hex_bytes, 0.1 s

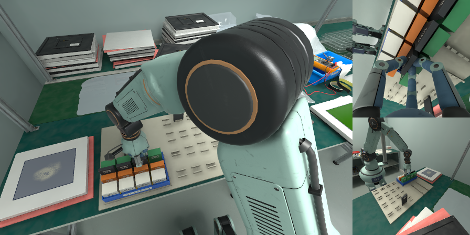R -143 569 285, 0 100 -7, -26 7 96, 10, tips 0 -19 148, 8 7 145, -6 6 146. Base. Camera 1437, 0 75 66, 100 0 0

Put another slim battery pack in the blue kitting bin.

800800800800800800D9D8007DB7FB82D8138077BB81E805800800800
